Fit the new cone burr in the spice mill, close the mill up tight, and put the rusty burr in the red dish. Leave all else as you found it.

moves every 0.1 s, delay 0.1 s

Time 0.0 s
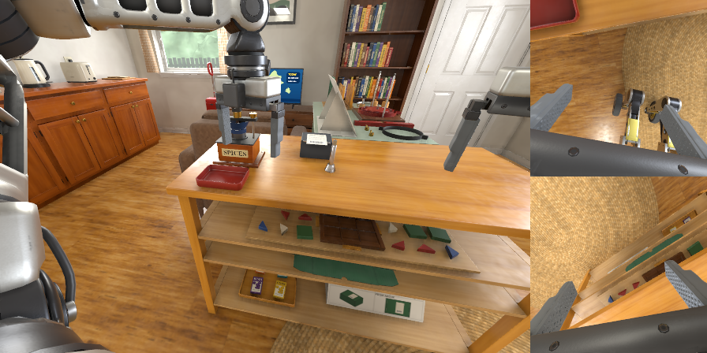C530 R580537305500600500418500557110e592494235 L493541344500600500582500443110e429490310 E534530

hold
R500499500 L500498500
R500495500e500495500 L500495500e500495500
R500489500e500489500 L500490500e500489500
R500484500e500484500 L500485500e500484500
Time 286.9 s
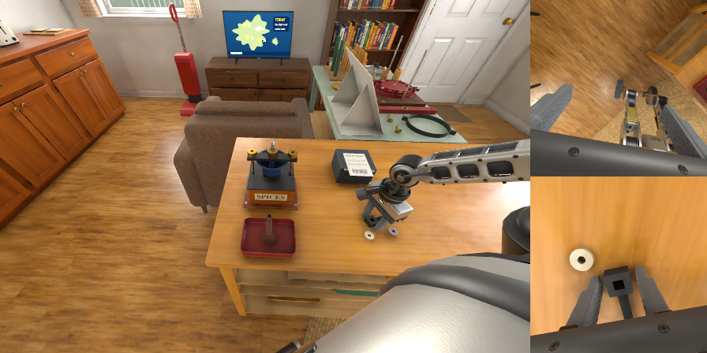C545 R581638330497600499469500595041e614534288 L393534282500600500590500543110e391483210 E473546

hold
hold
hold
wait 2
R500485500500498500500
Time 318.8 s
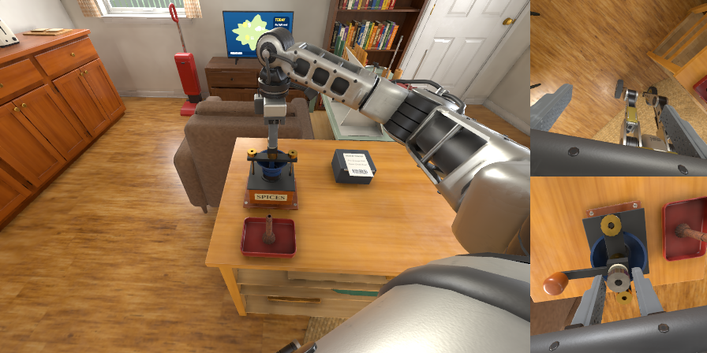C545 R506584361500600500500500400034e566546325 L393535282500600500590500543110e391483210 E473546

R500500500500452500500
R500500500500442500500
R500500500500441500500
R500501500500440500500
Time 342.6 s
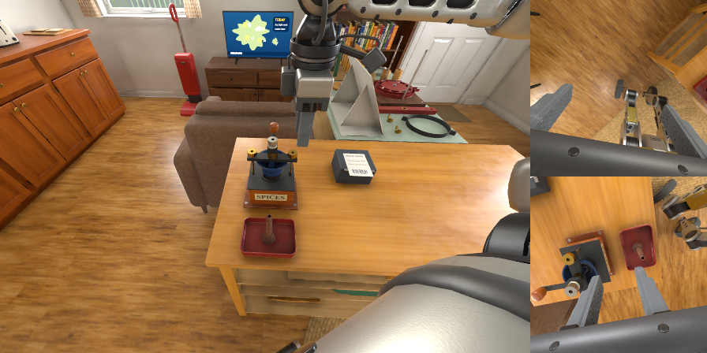C545 R518560331500600500493500400040e588508313 L393535282500600500590500543110e391483210 E473546

done
